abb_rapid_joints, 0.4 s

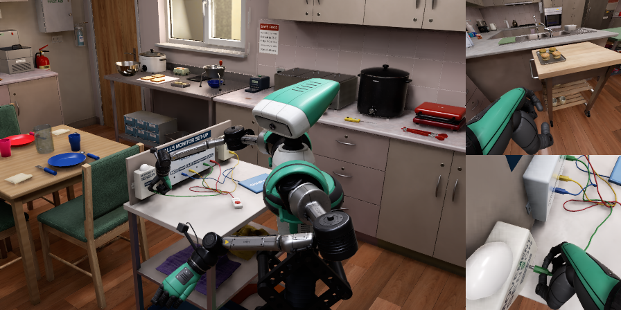R joints 82 50 -92 67 -115 73 -14, 624 -421 65, 63 11 -77, -53 -66 -53, 2, tips 18 35 106, 19 58 107, 7 45 63, -10 43 56, -22 42 51. L joints 69 109 -81 133 38 -50 119, 418 436 165, 44 -26 -86, -50 -86 0, 13, tips 17 -27 107, 17 -67 108, 7 -44 74, -10 -41 66, -21 -39 60. Torso joints 289. Base. Camera 192 1443 998, 3 -93 -37, -100 -3 1
T_ROB_R: MoveAbsJ [82.0,50.3,-91.6,66.9,-114.5,72.9,-14.2], vmax, fine, tool0;
T_ROB_R: g_MoveTo 1.7;
T_ROB_R: Set_thumb [17.5,34.8,105.5];
T_ROB_R: Set_index [19.3,57.5,107.5];
T_ROB_R: Set_middle [6.7,45.4,62.7];
T_ROB_R: Set_ring [-9.9,43.0,55.5];
T_ROB_R: Set_little [-21.9,41.7,50.6];
T_ROB_L: MoveAbsJ [68.5,109.5,-80.9,132.9,38.4,-49.8,119.3], vmax, fine, tool0;
T_ROB_L: g_MoveTo 13.4;
T_ROB_L: Set_thumb [16.9,-27.0,106.6];
T_ROB_L: Set_index [17.3,-66.8,107.8];
T_ROB_L: Set_middle [6.5,-44.0,74.1];
T_ROB_L: Set_ring [-10.0,-40.6,65.7];
T_ROB_L: Set_little [-21.4,-39.1,59.6];
Set_torso [288.8];
Set_base [0.0,0.0,0.0];

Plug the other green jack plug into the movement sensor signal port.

T_ROB_R: MoveAbsJ [82.0,49.0,-91.4,64.0,-114.2,72.3,-15.8], vmax, fine, tool0;
T_ROB_R: g_MoveTo 0.0;
T_ROB_R: Set_thumb [19.6,52.3,95.9];
T_ROB_R: Set_index [22.1,40.0,96.7];
T_ROB_R: Set_middle [6.8,45.4,62.8];
T_ROB_R: Set_ring [-10.0,42.5,55.9];
T_ROB_R: Set_little [-21.4,41.4,51.3];
T_ROB_L: MoveAbsJ [68.5,109.4,-80.9,132.8,38.4,-49.9,119.2], vmax, fine, tool0;
T_ROB_L: g_MoveTo 12.9;
T_ROB_L: Set_thumb [16.9,-27.1,106.6];
T_ROB_L: Set_index [17.9,-66.5,107.7];
T_ROB_L: Set_middle [6.5,-43.8,73.7];
T_ROB_L: Set_ring [-10.1,-40.7,65.4];
T_ROB_L: Set_little [-21.2,-39.2,59.7];
Set_base [0.0,0.1,0.0];
